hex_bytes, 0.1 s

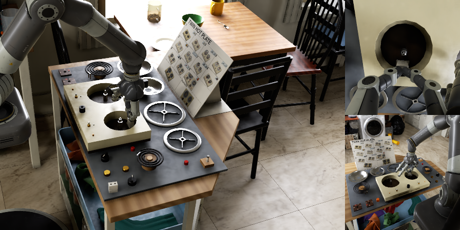R -77 1100 1468, 0 100 1, -40 -1 91, 0, tips 0 -12 176, 30 117 164, 0 8 178, -30 117 164. Base. Camera 2050, 5 59 80, 100 -8 0

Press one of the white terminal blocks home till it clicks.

7FC7F581E800800800FFF8008587DA8007E681180077E7B38007D7816800800800
